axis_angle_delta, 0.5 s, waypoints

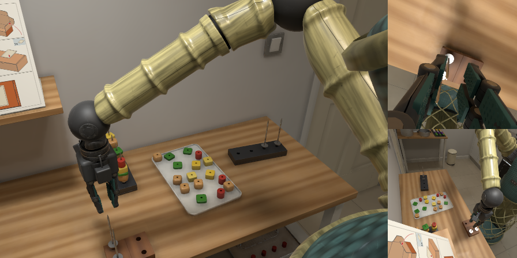R 668 140 197, 0 0 -100, 0 -100 0, 26. Base. Camera 30 260 814, 72 -42 -55, -50 -86 1

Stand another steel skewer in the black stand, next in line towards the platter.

position: -0.1 0.4 0.0; rotation: 0.73 0.69 0.04 0.3
base: 0.0 0.0 0.0
